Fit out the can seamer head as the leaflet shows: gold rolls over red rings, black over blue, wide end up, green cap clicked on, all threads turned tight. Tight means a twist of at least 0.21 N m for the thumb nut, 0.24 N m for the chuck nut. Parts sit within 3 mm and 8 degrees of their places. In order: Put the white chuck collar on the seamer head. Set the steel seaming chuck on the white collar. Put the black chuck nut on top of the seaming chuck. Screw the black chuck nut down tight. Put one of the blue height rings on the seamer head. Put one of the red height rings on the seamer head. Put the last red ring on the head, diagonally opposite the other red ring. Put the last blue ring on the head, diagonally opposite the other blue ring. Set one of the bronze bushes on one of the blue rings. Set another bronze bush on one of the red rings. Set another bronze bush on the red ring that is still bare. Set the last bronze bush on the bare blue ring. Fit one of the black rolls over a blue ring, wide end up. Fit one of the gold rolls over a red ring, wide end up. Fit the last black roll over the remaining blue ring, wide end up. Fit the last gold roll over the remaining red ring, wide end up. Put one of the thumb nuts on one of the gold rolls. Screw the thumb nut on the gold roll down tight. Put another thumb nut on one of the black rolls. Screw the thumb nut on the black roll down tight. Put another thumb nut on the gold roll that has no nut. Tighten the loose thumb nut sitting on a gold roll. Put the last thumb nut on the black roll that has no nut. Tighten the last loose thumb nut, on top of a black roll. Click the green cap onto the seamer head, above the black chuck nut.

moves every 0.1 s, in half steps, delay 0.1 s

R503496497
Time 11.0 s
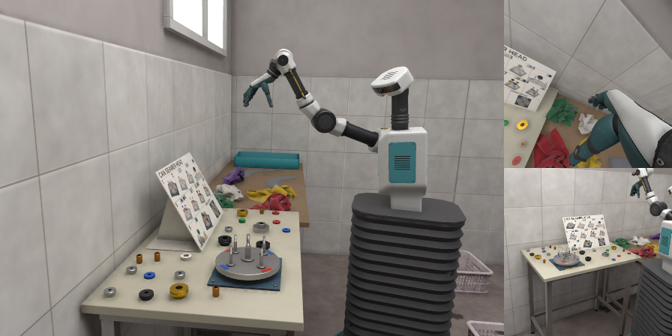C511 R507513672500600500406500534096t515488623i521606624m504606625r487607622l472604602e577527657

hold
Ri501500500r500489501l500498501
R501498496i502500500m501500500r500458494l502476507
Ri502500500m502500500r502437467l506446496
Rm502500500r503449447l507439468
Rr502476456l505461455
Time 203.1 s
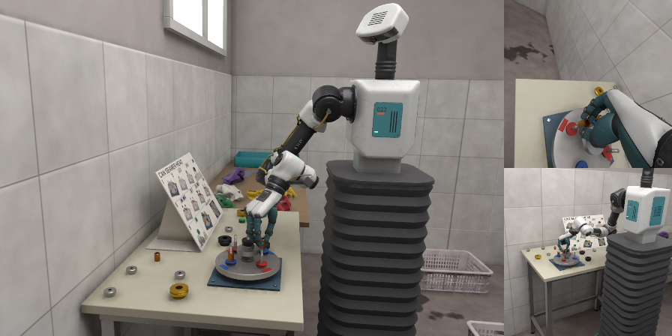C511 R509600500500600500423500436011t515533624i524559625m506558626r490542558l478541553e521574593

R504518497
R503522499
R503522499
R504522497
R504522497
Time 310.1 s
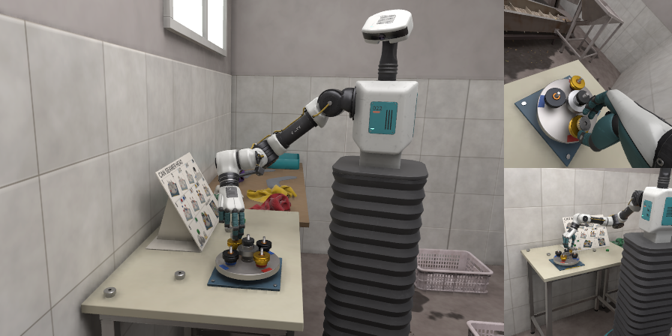C511 R490604525499600501526501403028t515525624i524569625m507568625r490540565l479539559e514560621

R502504499499402498500t500504500i500496500m499500500
R502506499499396498500t500499500i500496500m500501500
R503504500499418498500t500504499i499499500m500498499
R503500500500458500500t500508498i499498499m500495499r500501498l500500498
R501498502t500513497i499498499m500494498r500500497
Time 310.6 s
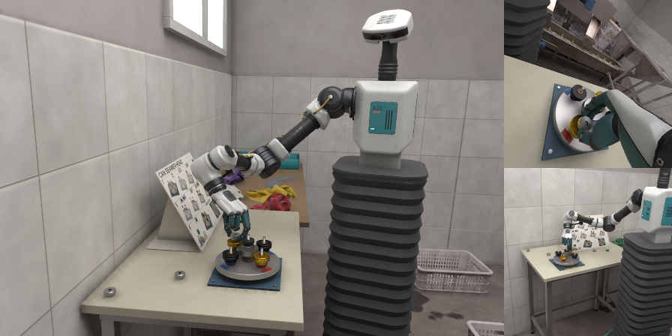C511 R490605525501600499586499449025t516526624i524566625m506567625r490540566l479539559e514562599

Ri500497499l501500497
Ri500496499m500495498r500500497
R503496500501510502500t499511497r500500497l501501497
R503498500501546502500
R501498502500586500500r500500497l500500498
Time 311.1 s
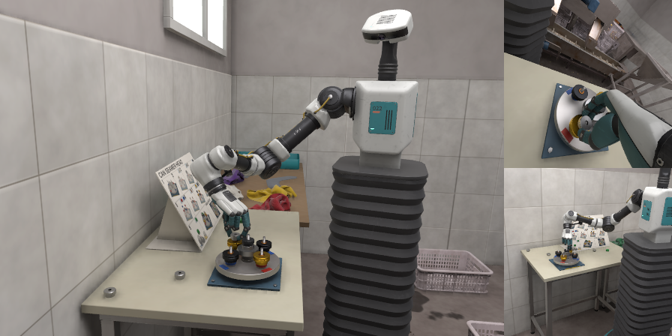C511 R490606525500600500584500445023t516528624i524566625m506566625r490540561l479540555e515563597

R504496502500600500500l500500498
R504496502500596500500
R504498499500592500500i499496499m500494498r499501498l500501498
R503498497498592501500
R503498497498592501500
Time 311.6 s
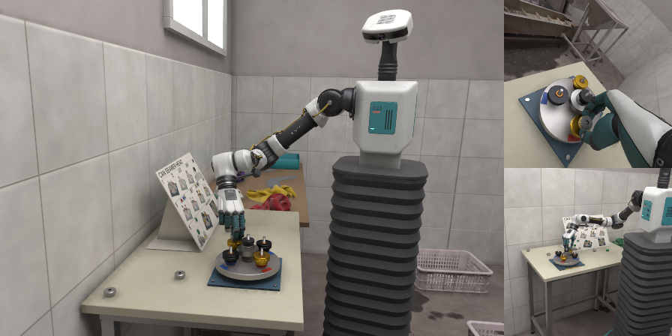C511 R490606525500600501509501400023t513528624i524566625m507566625r490541557l479540552e515561622

R503498497498592501500t503510497r500501499l500501499
R502498499500598500500
R500498497501604502500
R500498497501612502500t503510498r500501499
R500498497501618502500
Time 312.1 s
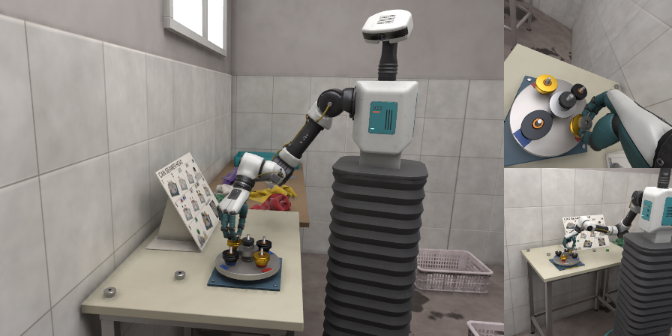C511 R490606525501600499437500422023t515528624i524566625m507566625r490542557l478541551e530575619

R502498499503624500500
R502498499504626502500
R502498499504628502500
R502498499503624500500t502510498m499496499r500501500
R502492499503558500500t501505499i500499500m500498500
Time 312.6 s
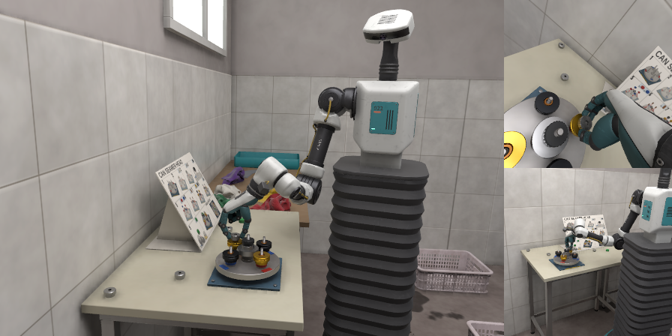C511 R490606525500600499402501518023t515528624i524565625m507565625r490542556l478541551e553585589

R502488499503462500500t500499500i500501500m500501500r500499500
R501486502501396502500t501497500i500503500m501502500r500499500
R503484503500374503500t501496500i500505500m501504500
R503486503498376501500i500504500m500504500
R503492500500380500500i500502500
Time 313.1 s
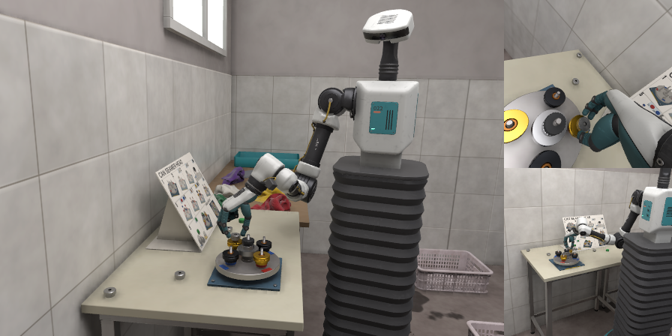C511 R490604525500600500405500469030t515524624i524569625m507569625r490542556l478541551e549585596

R504496499500384500500i500501500r500500503l500500503
R504498499500388500500m500501500r500499504l500499503
R504496499499394498500t499499500i500501500r500499507l501498506
R503496500499400498500m500501500l500499503
R503496500499406498500r500499504l500500503
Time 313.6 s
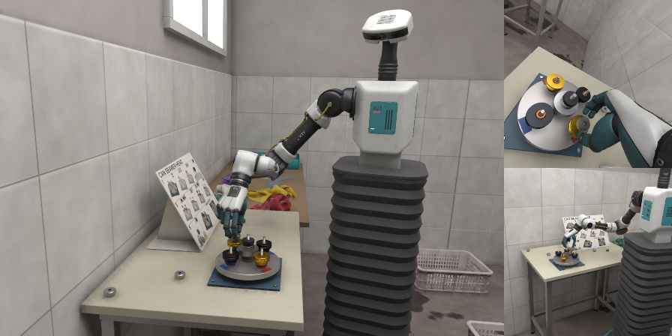C511 R490604525500600501480501402034t515522624i524571625m507571625r490541563l479540556e520565623

R500496500499410498500t500505500i500496500m500495500r500500503l500499503
R499498498499408498500m500495500
R499500498499408498500t500505500m500495500
R502504499499404498500t500504500i500496500m499500500
R502506499500398500500t500499500m500501500
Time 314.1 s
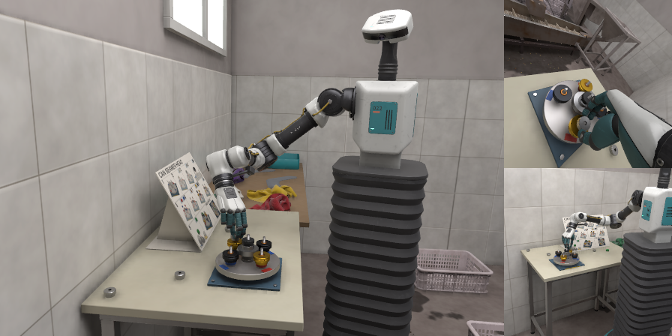C511 R490604525500600500550500413026t515526624i524568625m506567625r490541566l478539559e513560617

R502506499500418500500t500501500i500501500m500499500
R502502499502492499500t500505499i499499500m500496499r500500499l500501499
R501500502502566499500t500512497i499498499m500494498r500500497l501501498
R504498505500596500500t501513497i499496499l501501497
R505496503500596500500i499494499m500495499r500500497
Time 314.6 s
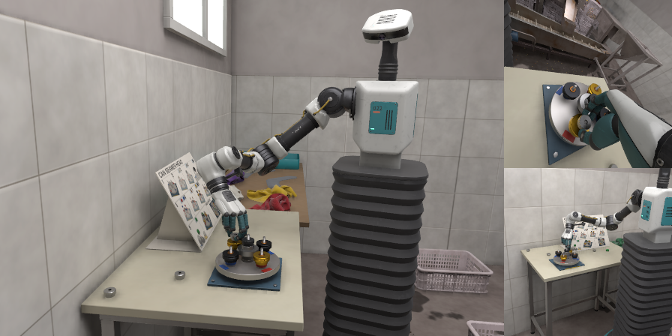C511 R489606525500600500553500415023t513528624i524567625m506566625r490541563l479540557e513561613

R506496501500592500500r500500497l500500498
R506498498500592500500t504509498l500500498
R506498498498592501500t504510498i499494498m500494498r500500497l500500498
R506498498498594501500
R504498499500600500500r499500497l500501498
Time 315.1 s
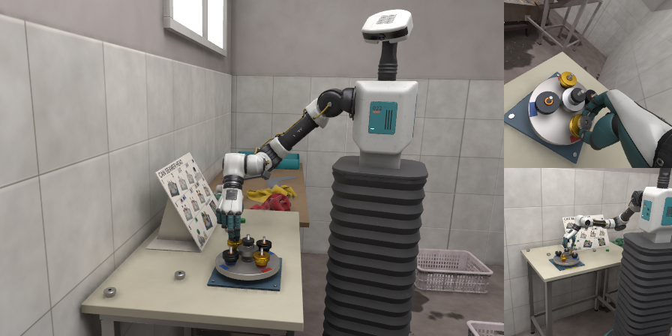C511 R489606525500600500485500401023t513528624i523566625m506565625r491541560l479540554e518564623

R503498497500606500500
R503498497501614502500
R503498497501620502500t504511497r500501498l500501498
R502498496501624502500
R502498496501626502500
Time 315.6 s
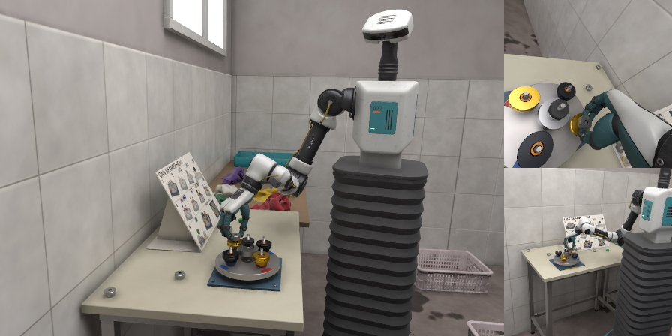C511 R490606525501600499410501456023t514528624i523566625m506565625r490541557l478541552e542583608

R502498496503628500500t504512497m500496499r500502499
R502496496503626500500
R502496496503590503500
R500496497503542503500
hold
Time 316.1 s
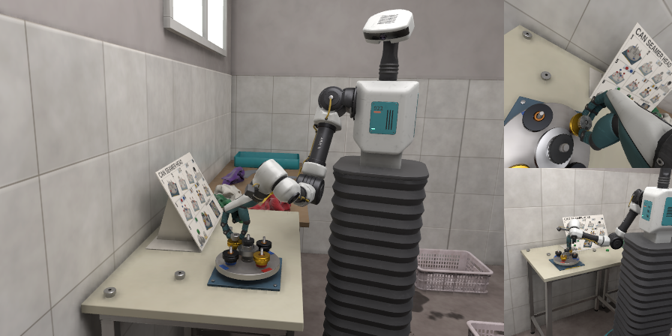C511 R490606525500600500411500545023t514528624i523566625m506565625r490543556l478542551e553582579

hold
R500490497498452501500t504510498i500496500
R499486496498402501500t501504499i500498499m500498499
R497482497498376501500t499499500i500501500m500501500
R499482496498372501500t499497500i500503500m500503500
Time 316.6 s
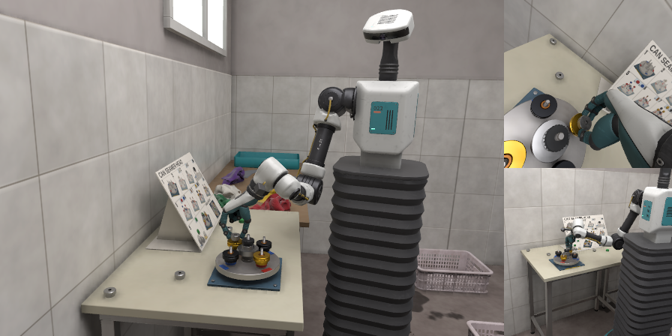C511 R490605525501600500400501495025t515526625i524566625m506565625r490543556l478542551e551585591

R502486499498376501500t499497500i500506500m500505500
R503492500498380501500i500503500
R504494502497386500500t500498500
R506496501499390498500m500502500r500499501l500500501
R504496499499396498500r500498504l500499504
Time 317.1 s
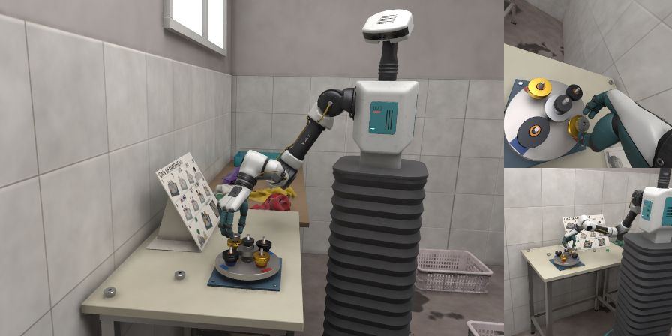C511 R490604525500600501453501412033t514522625i523570625m506570625r490543556l478542551e527573620

R503496497499404498500i500501500l500499503
R502496499499408498500t501502500m500499500r500499507l501498505
R500496500499410498500t501506500i500497501m500495500r500499507l501498506
R499498498499408498500
R499502498499408498500t500505500i500496500m500495500
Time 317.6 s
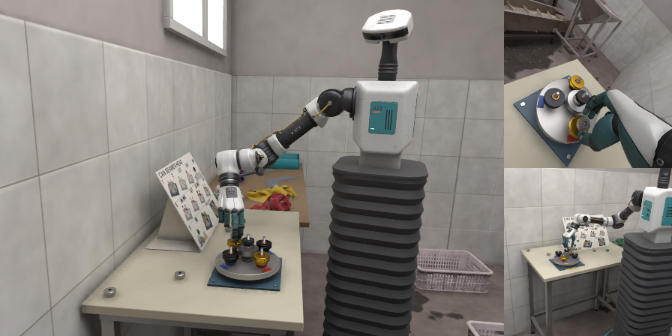C511 R489604525499600501532501405026t515526625i524569626m506567625r490540565l479539559e513560619

R502504499499402498500t500501500m500499500
R502506499499396498500t500505498i500497499m500499499l500500499
R503506497499438498500t500509498i500495499m500497499r500500497l501500498
R503502500500518500500t500511497i499494499m500495498l501500497
R503500503503580500500t500512497r500500497
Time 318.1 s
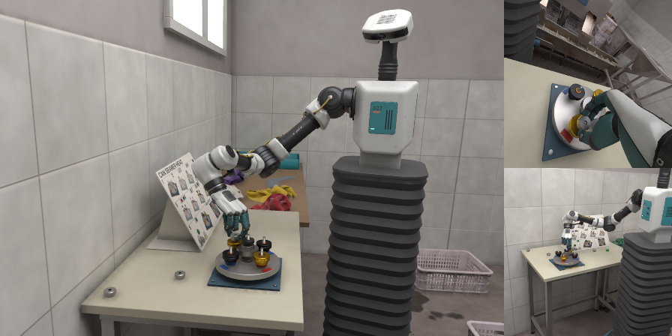C511 R489606524500600500580499439024t516527624i524566625m506565625r490540564l479539558e514562600

R504498505500600500500t500512497i499495499r500500497l501500497
R504498502500596500500m500496499r500500497
R504500499500594500500t503511498r500500497l501501498
R505500496500592500500m500494498r500500497l500500498
R506498498498592501500
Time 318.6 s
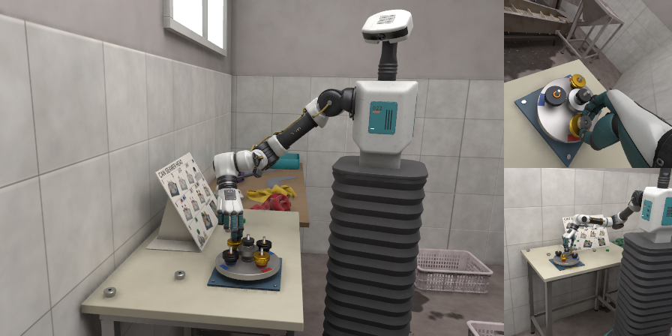C511 R489606525501600501511501401023t513528624i524566625m506566625r490540560l480539554e514561620

R506500498498596501500t504511497r500501497l500500498
R503500497498602501500
R502500496500608503500
R502500496501616502500t505512498m500496499r499501499l500501499
R502498496501622502500
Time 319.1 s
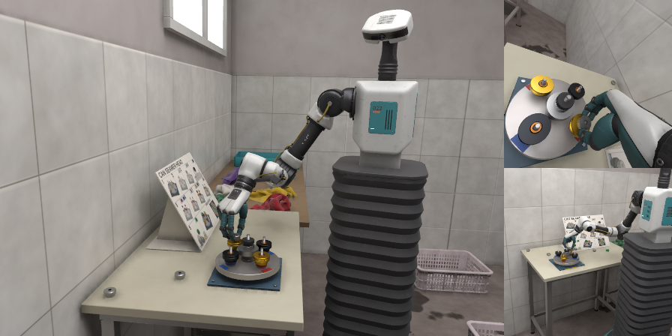C511 R489606525501600500431500427023t514527624i524566625m506565624r491541557l479539552e532577617

R502500496501624502500
R502500496501626502500t504512497r500502499l500501499
R501500494501628502500
R501498494501608504500t503508498i499497499m500497499r500501500l500501500
R501492494501520504500t501502500i500499500m500499500r500499500l500500501
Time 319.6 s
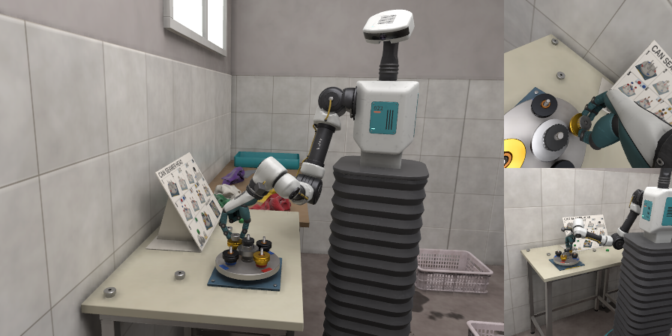C511 R490606525502600500403502526023t515528624i524566625m506565625r490543556l478541551e552584586

R499488496500432503500t501499500i500501500m500501500l500499501
R500486500498384501500t501496500i500503500m500503500r500499500
R501484502497374503500t500494500i500506500m500505500r500499501
R503488503497378503500r500498503l501500502
R501492502498382501500t500497500r500499506l501499505
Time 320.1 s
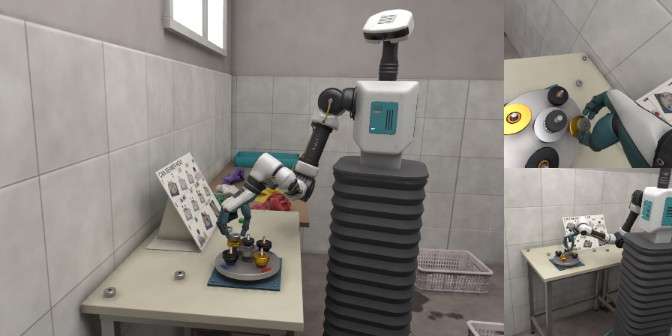C511 R489604524500600500413500451034t515522625i523571625m506571625r490541557l478540552e543583604

R503494500500388500500t500500499
R504494499499392498500t500501500r500500503
R504496499496396498500t500501500r500500502l500500502
R503494500496404498500r500500502
R503494500499408498500t500503500i500498500m500498500r500500503l500500503
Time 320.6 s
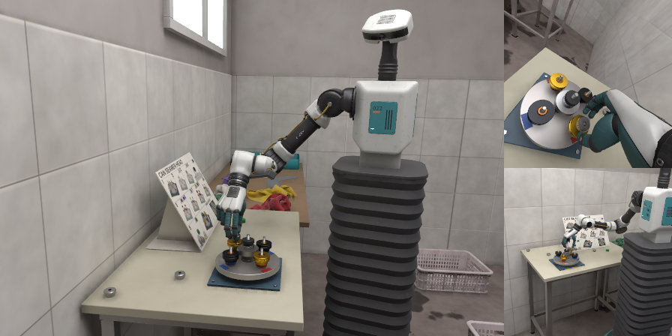C511 R490604525500600501487501401035t515522625i524572625m506571625r490540563l478539557e518564623

R502496499499410498500t500506500i500495500m500495500
R500500497499410498500r500500502
R499502498499408498500t500505500i500495500m500495500
R500504497499402498500t500501500i500499500m500499500
R502506499499396498500t500505498i500498499m500498499r500500499l501500499
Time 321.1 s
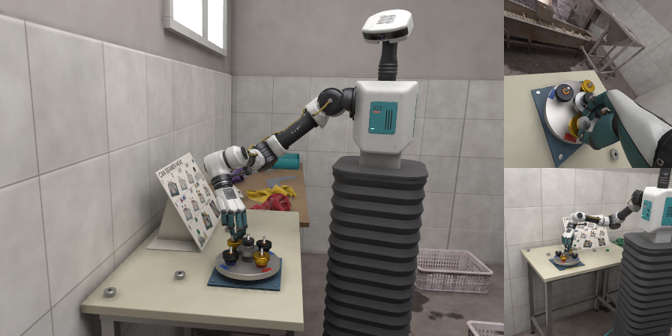C511 R489605525500600500556500417025t515527625i524567626m506567626r490540566l478539560e513560614

R504504499499418498500t500509497i499496498m500497498r500500497l501500497
R503500500500456500500t500511497i499495499m500496498
Rr500500497l501500497
Rr500500497l501500497
Rr500500497
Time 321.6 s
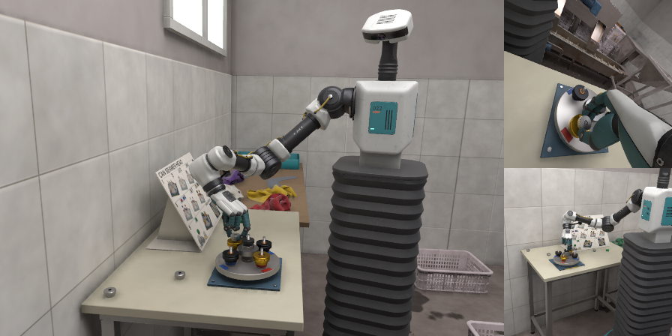C511 R489606525501600500587499451023t516528624i523566625m506565624r490540563l479539556e515563596

R503498500501512502500t499507499i500498499m500499500r500500497l500500498
R503498500501548502500r500500497l500500498
R501498502501586502500t499508498i500497499m500498500
R504498502500600500500t500509497m500497499r500501498l500501498
R503498500497596500500t501510497i499496499m500496499
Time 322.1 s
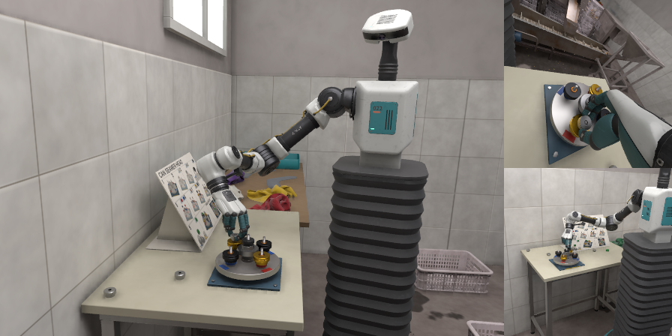C511 R489606525500600501561501421023t514528624i524567625m506566625r491540558l479539553e514562606

R503500497498592501500
R503500497498592501500t503509498r499501499l500501499
R503500497500592500500
R503500497500594500500
R503500497501600502500t502510498r500501499l500501499
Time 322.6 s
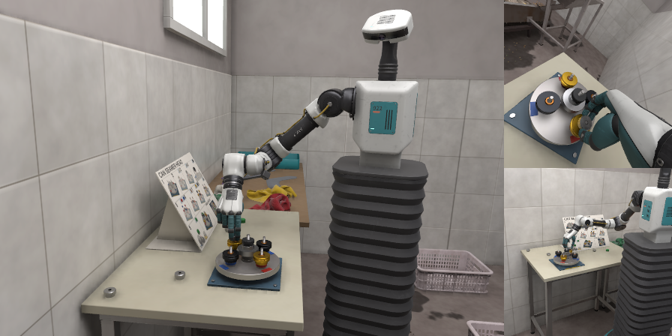C511 R490606525501600500486500401023t514528624i524566625m506566625r490541557l478541551e518563623

R502500496500604503500
R502500496501612502500
R500500497501616502500
R500500497503622500500
R500500497503626500500
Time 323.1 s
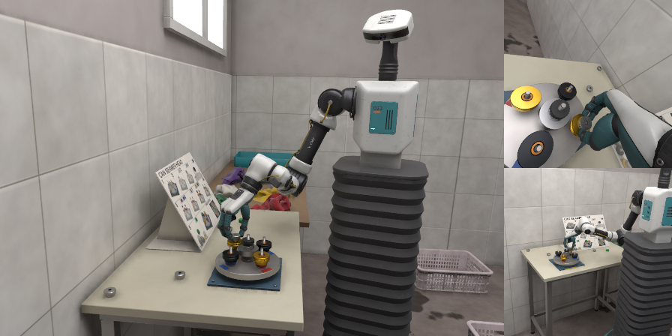C511 R490606525501600499411500454023t514528624i523566625m506565625r490542556l478542551e542583608

R500500497503630500500
R500500497504626502500t502510498m500497499r500501500
R500494497504556502500t501504499i500499500m500499500
R502490499501462502500t501500500i500501500m500501500r500499500
R500486500500396500500t501497500i500503500m500502500r500499500
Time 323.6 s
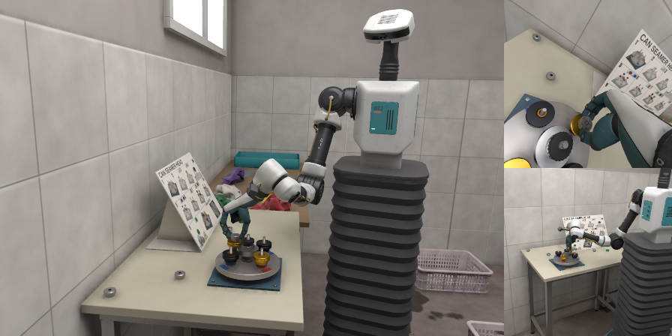C511 R490606524501600500405501531024t513527624i523566625m506566625r490543556l478542551e553583581

R501484502498374501500t501496500i500505500m500504500
R503486503500376503500i500503500m500503500
R504492502498380501500i500501500
R504496499500384500500m500502500r500499502l500499502
R504496499499388498500t500499500i500501500r500499506l501498505
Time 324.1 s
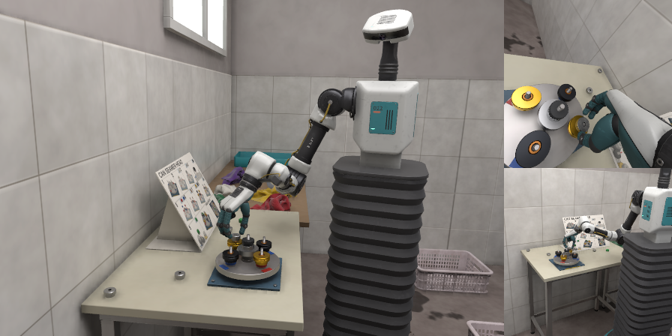C511 R489604525500600500432500427032t514523624i523570625m506570625r490541556l478542551e535579613

R504496499499392498500i500502501l500499504
R503496500499400498500l501498504
R503496500499406498500r500500502l500499504
R502496499499408498500t501505500i500495500m500495500r500500504l501499504
R500498500499410498500l500500503
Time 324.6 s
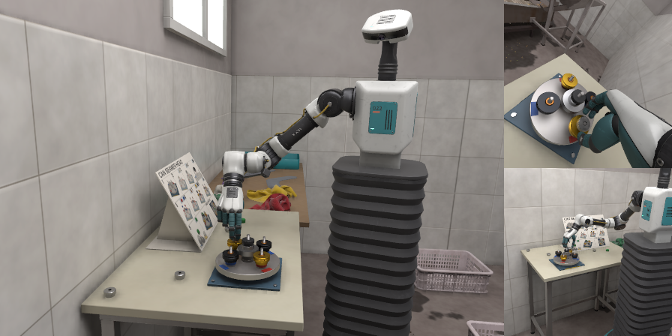C511 R490604525500600501504501400034t514522624i523572626m506571625r490540563l479539557e517563623

R499500498499408498500i500494500m500495500
R499502498499404498500t500504500i500495500m500496500
R502506499499396498500t500499500i500499500m501500500
R503506500500416500500t500503499i500497499m500499499
R503502500500492500500t500508498i499495498m500497498r500500497l500500498
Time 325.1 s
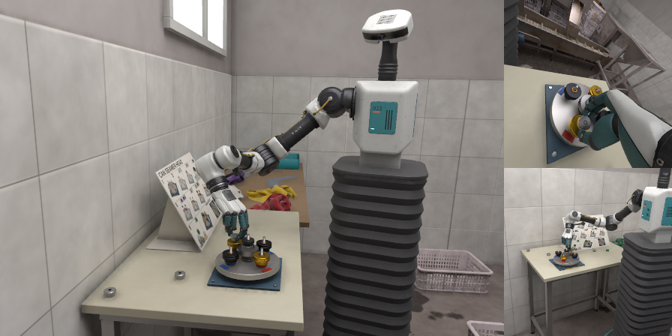C511 R490606524500600500580500440026t516526624i524566626m506566625r490540566l479539559e514562601

R501500502501566502500t500512497i499495498m500495498l501500497
R504498505500596500500t500510498i499496499m500498500
R504498502500598500500t501510498i499495499m500497499r500500497l501501497
R504498499500594500500
R504498499500592500500t503508498m500495498r500500497l500500498
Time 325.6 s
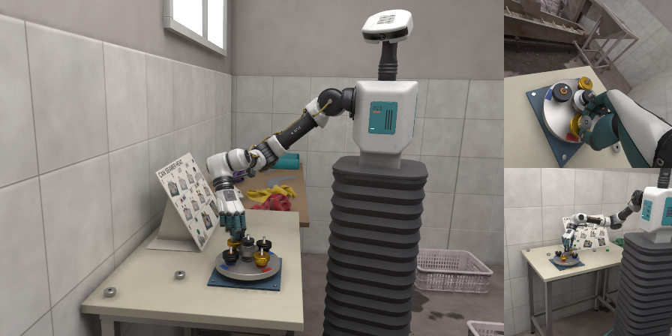C511 R489606525500600501531501405023t514528624i524566625m506566625r490540562l479540556e514561616

R503498497498592501500r500500497l500500498
R503498497498596501500
R503498497498602501500t503509498m500496499r500501497l500501498
R503498497498606501500
R502498496500612503500
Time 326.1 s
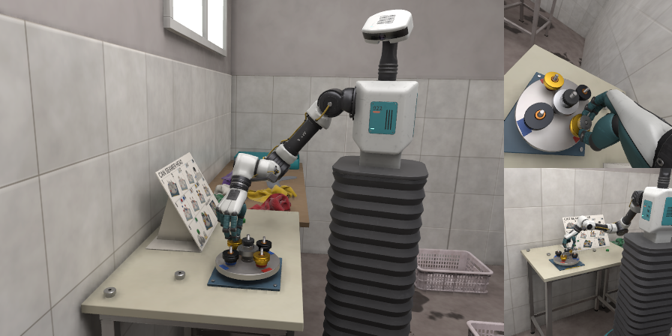C511 R490606525501600500443500418023t515527624i524566625m506565624r491541557l479540552e531576618

R502498496501618502500r499501499l500501499
R502498496501624502500
R502498496501628502500
R502498496501630502500
R502498496501626502500
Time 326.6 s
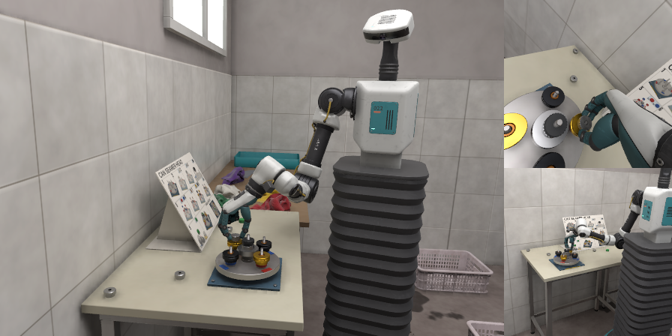C511 R490606525501600500400501498023t514527624i524565625m506565624r490542556l478541552e551585594

R500498497503588503500
R500498497503540503500
hold
R502496499498502501500
Rt505510498r500501499
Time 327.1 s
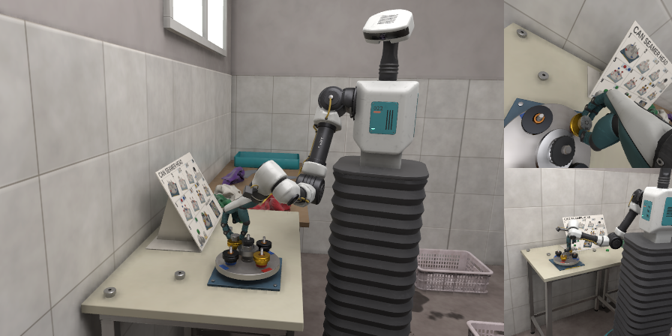C511 R490606525500600501412500547023t514527624i524565625m506565625r490542556l478541552e553582577

hold
R500496497498482501500t502506498i499497499m500498499
R500492497498438501500t500501500i500499500m500499500r500499500
R499486498498396501500t499498500i500502500m500502500
R499484498498376501500t499496500i500504500m500504500
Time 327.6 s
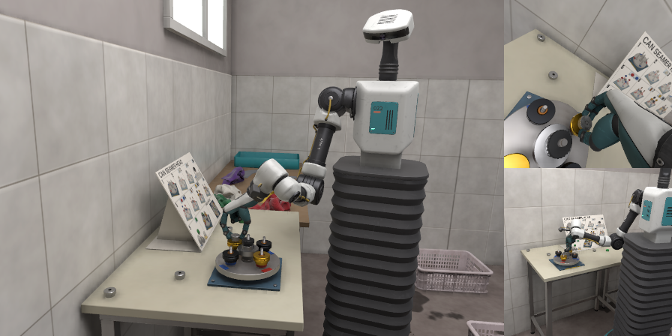C511 R490605524501600500401501511025t514526624i524566625m506566625r490542556l478541551e553585587

R500484500498374501500t499497500m500504500
R503490500498378501500i500503500m500503500
R504494502497384500500t500499500
R506496501499390498500i500501500m500501500r500500501
R504496499499394498500i500501500r500499504l500499504
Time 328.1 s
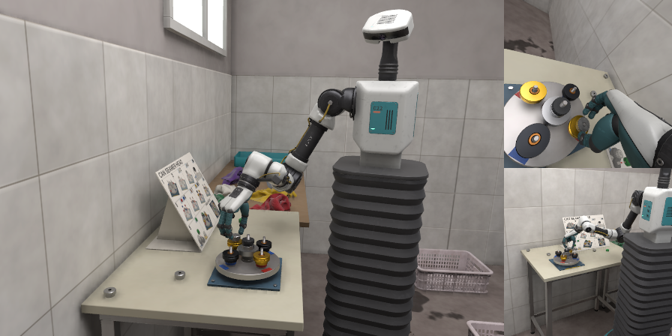C511 R489604525500600501434500425032t514523624i523570625m506570625r490542556l478541551e537580612

R504496499499398498500t501499500i500501500m500501500r500499503l500499503
R503494500497404497500r500499506l501498506
R500496500497408497500t501504500i500496500m500496500r500500507l501498506
R499496498499410498500r500500506
R500500497499410498500i500495500l500500502
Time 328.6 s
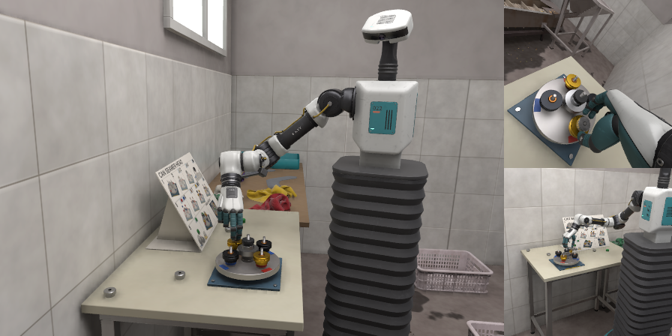C511 R490604525500600501521501402028t515525624i523568625m506568625r490540565l479539559e514560621

R502502499499408498500t500503500i500495500m500496500
R502504499499402498500t500500501m500496500
R502506499500400500500t500503500i500499500m500499500
R502504499500458500500t500507498i499497499m500499499r500500497l500500498
R501502502500540500500t501512497i499496499m500498499l501500497
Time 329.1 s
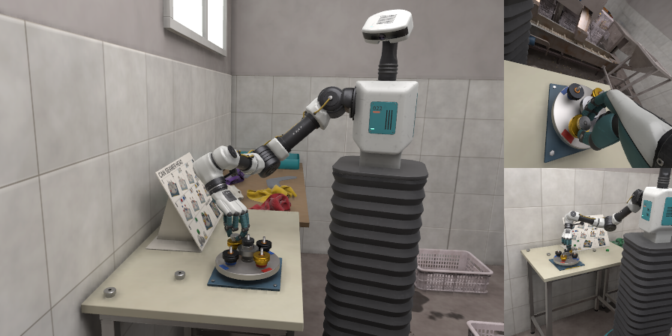C511 R490606524500600500581500441025t516525625i524566626m506565625r490540566l479539560e514562602

R501500504501590502500t500511497m500498499r500500497
R504498505500598500500t500511497i499493498m500496499r500500497l501501497
R506498501500596500500t502510498r500500497
R504498499500594500500m500495499r500500497l501500498
R506498498498594501500t504509498r500500497l500500498
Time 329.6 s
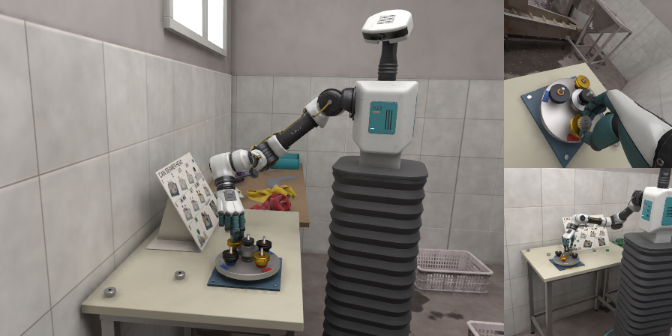C511 R489606525500600501514501401022t513528624i524566625m506565625r490540561l479540555e515562621

R506498498498592501500
R504498499498598501500t504511498r500501497l500500498
R503498497498604501500
R503498497500610503500l500501498
R502498496501616502500
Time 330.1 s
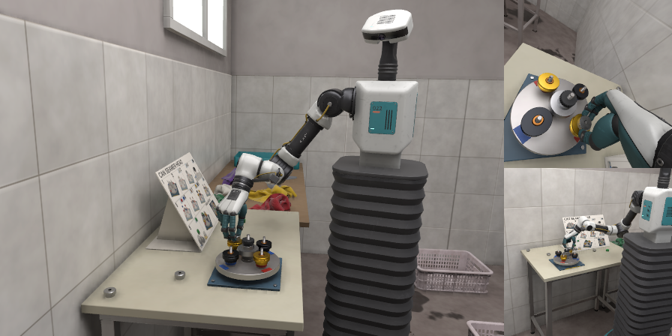C511 R489606525501600500442500418022t514527624i524565625m506564625r490541557l479540552e529574619

R502500496500622500500r499501499
R502500496501626502500
R502498496501628502500t504512497r500502499l500501499
R502498496501630502500
R502496496501584504500t502506498i500497499m500498499
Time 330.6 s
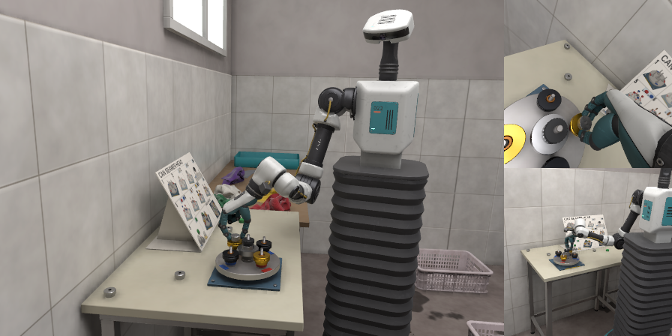C511 R490606525502600500403502523022t514527624i524565625m506564625r490543556l478542551e553584584

R502490496501492504500t500501500i500499500m500499500r500499500l500499501
R500488497498414501500t500497500i500502500m500501500
R500484500497380503500t501495500i500504500m500503500
R501484502497374503500t501495500i500506500m500505499r499499502l501500502
R504490502498378501500t501496500m500505500r500499504
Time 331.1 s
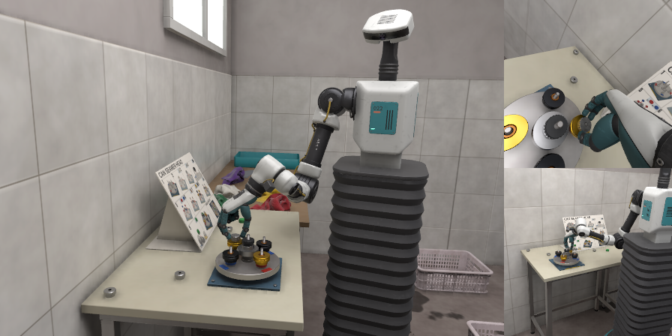C511 R490605524500600500403501476029t514523624i524568625m506567625r490542556l478541552e550585593

R503494500498382501500t501499500r500499503l501499505
R503494500497388500500r500499506l500499503
R503494500499392498500
R504494499499400498500r500500504l500500502
R503494497496406498500r500500502
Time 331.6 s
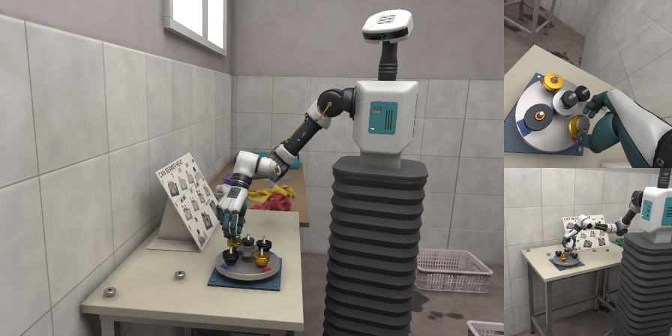C511 R490604525500600501468501405035t515521624i524572625m506571625r490540563l478540556e525571620

R502496499497410497500t500505500i500495500m500495500r500500502l501499503
R500498500499410498500
R500500500499410498500i500495500m500495500
R500502500499406498500t500504500i500495500m500496500
R500504497499400498500m501500500
